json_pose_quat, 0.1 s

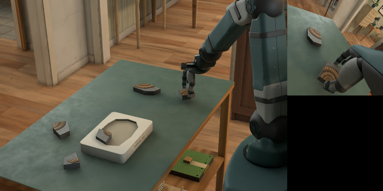R 418 -303 47, 12 9 -99, 58 -81 0, 34, tips 15 13 124, 15 80 125, 6 45 63. Base. Camera -98 1212 882, 37 -80 -47, -91 -41 -2
{"arm": {"position": [0.418, -0.303, 0.047], "rotation": [0.023, -0.950, -0.304, -0.073], "gripper": 0.034, "thumb": [0.015, 0.013, 0.124], "index": [0.015, 0.080, 0.125], "middle": [0.006, 0.045, 0.063]}, "base": [0.000, 0.000, 0.000]}

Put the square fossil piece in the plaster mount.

{"arm": {"position": [0.418, -0.302, 0.047], "gripper": 0.019, "thumb": [0.015, 0.024, 0.123], "index": [0.015, 0.069, 0.124]}}
